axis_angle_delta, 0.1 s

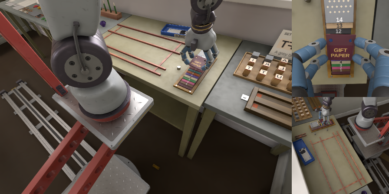R 635 -174 849, 20 -1 -98, 0 -100 1, 51, tips 19 -33 147, 18 34 147, -18 32 147, -18 -34 147. Base. Camera 174 -321 1225, 43 44 -78, 60 -79 -11

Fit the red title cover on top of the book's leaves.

position: 1.5 0.1 1.2; rotation: 0.09 0.94 0.32 2.3; gripper: 4.8; thumb: 0.0 0.1 0.0; index: 0.0 -0.3 0.0; middle: 0.0 -0.1 0.0; ring: 0.0 0.3 0.0
base: 0.0 0.0 0.0
